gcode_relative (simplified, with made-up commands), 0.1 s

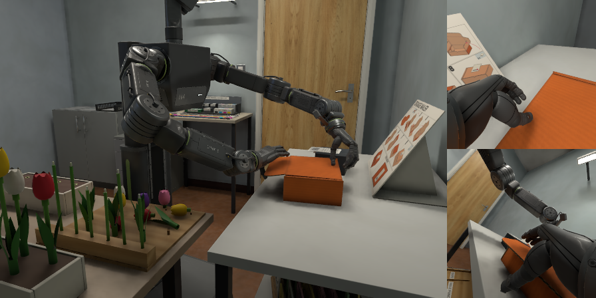R 459 -12 113, 15 73 -67, 32 60 73, 81, tips 13 -11 103, 18 89 104, 3 89 106, -10 90 102, -24 88 86. L 667 11 139, -12 -42 -90, -96 27 0, 26, tips 13 -20 105, 17 -58 105, 3 -58 105, -10 -58 102, -24 -61 92. Base. Camera 819 -1019 413, -47 85 -23, 88 48 0

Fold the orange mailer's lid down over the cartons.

T1 G91 G1 X0.4 Y-0.2 Z8.1 A-1.5 B1.0 C-1.9 S80.6
T2 G91 G1 X1.0 Y0.5 Z2.4 A0.0 B0.0 C0.0 S30.6
